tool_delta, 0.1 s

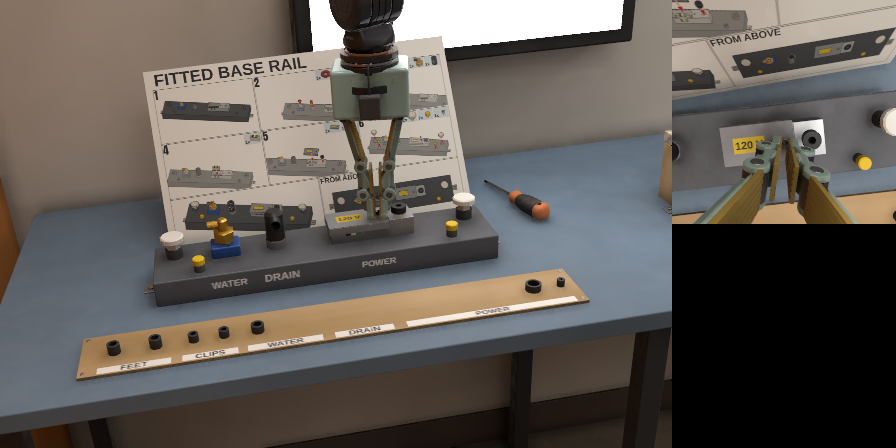R 31 576 1223, 1 100 1, 100 -1 -8, 7. Base. Camera 677, -3 45 89, 100 6 0

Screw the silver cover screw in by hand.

R500497500501499539493 B500500500
